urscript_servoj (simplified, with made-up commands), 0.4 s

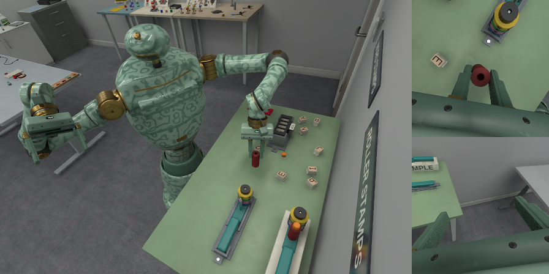R joints 12 76 61 138 -132 118 -32, 377 -403 386, 87 2 -49, 25 -88 40, 110. L joints 111 47 -96 107 -114 83 -2, 542 168 149, 27 -22 -94, -64 -77 0, 29. Torso joints 271. Base. Camera 962 -195 805, -66 27 -70, 48 87 -12
right: servoj([0.2147, 1.3329, 1.0721, 2.4031, -2.3010, 2.0602, -0.5666])
right: rq_move(0)
left: servoj([1.9392, 0.8126, -1.6834, 1.8689, -1.9937, 1.4531, -0.0346])
left: rq_move(188)
set_torso([0.271])
set_base([0.000, 0.000, 0.0000])

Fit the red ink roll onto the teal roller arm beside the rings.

right: servoj([0.2147, 1.3320, 1.0725, 2.4023, -2.3004, 2.0601, -0.5680])
left: servoj([1.9553, 0.5275, -1.6462, 1.5464, -1.9082, 1.4849, -0.2077])
left: rq_move(197)
set_base([0.000, 0.000, 0.0002])
